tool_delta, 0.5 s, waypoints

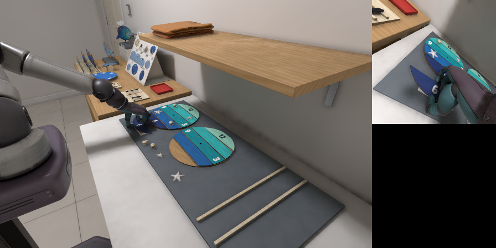R -230 486 803, 0 100 0, 86 0 51, 24, tips 16 20 107, 17 73 108, 6 44 66, -10 41 59, -22 41 53. Base. Camera 492, -2 52 86, 100 4 0

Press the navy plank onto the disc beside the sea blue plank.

R500500490500500500485t500507498i501492498m500501497r500501498l500500500 B500499500
